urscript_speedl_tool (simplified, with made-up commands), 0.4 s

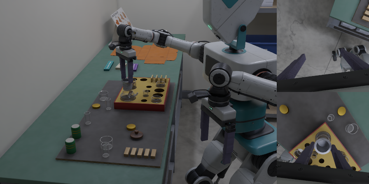R -82 638 1583, 0 100 1, -54 0 84, 61. L 231 613 886, 0 100 0, -31 0 95, 128. Base. Camera 802, -1 41 91, 100 3 0

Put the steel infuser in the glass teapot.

right: speedl(in_tool([0.000, 0.000, 0.011, 0.00, 0.00, 0.00]), a=5)
right: rq_move(143)
left: speedl(in_tool([0.000, 0.000, 0.000, 0.00, 0.00, 0.00]), a=5)
left: rq_move(0)
set_base([0.000, 0.000, 0.000])
